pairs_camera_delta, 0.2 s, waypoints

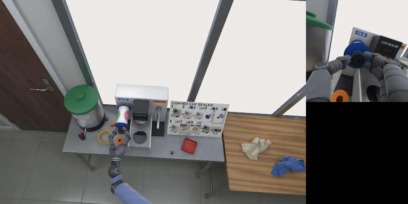R -215 190 1400, 6 -86 50, 98 -5 -21, 33, tips 0 -28 176, 15 27 178, -15 27 178. Base. Camera 1550, 3 -50 -86

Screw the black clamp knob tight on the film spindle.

position x=-5 y=+30 z=-9 rotation rx=+0.0 ry=-0.6 rz=+0.3 grip=+17 thumb thumb_x=+0 thumb_y=-9 thumb_z=+0 index index_x=+0 index_y=+10 index_z=+0 middle middle_x=+0 middle_y=+8 middle_z=+0 | base forward=+0 left=+0 turn_left=+0.1
